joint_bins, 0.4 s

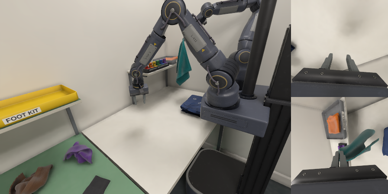R joints -32 -7 3 110 -49 57 -39, 432 -164 525, 70 -5 -71, -71 6 -70, 3. L joints 0 33 -29 102 18 35 -78, 478 334 193, 20 -16 -97, 63 78 0, 44. Torso joints 551. Base. Camera -83 854 563, 64 -65 -41, -74 -66 -9

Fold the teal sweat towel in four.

128 128 128 128 128 128 128 0 128 128 128 128 128 128 128 103 128 128 128 128
